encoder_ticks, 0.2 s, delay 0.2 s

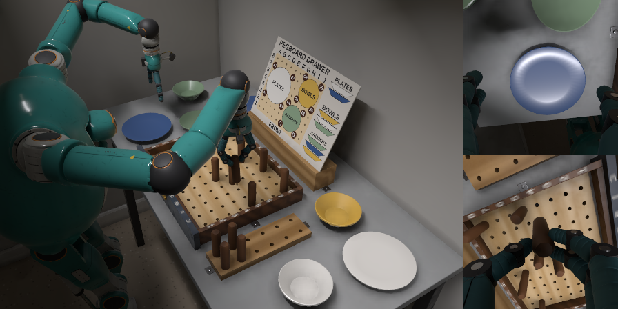R joints 90 63 -58 90 -84 103 55, 497 -243 216, 0 -1 -100, -99 12 0, 15, tips 0 -16 145, 12 17 146, -12 16 146. L joints 94 91 -80 121 -77 83 -41, 374 316 166, 0 0 -100, 0 -100 0, 126, tips 0 75 145, 12 -74 147, -12 -74 147. Torso joints 481. Base. Camera 199 -1130 974, 24 74 -62, 95 -32 -2
3066,2762,1384,3072,1089,3225,2671,15,0,-16,145,12,17,146,-12,16,146,3121,3089,1142,3426,1176,2996,1587,126,0,75,145,12,-74,147,-12,-74,147,481,0,0,2048

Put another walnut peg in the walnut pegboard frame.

3018,2731,1367,3097,1053,3169,2609,1,0,2,137,12,3,141,-12,1,141,3121,3089,1142,3427,1177,2995,1587,126,0,75,145,12,-74,147,-12,-74,147,481,0,0,2048
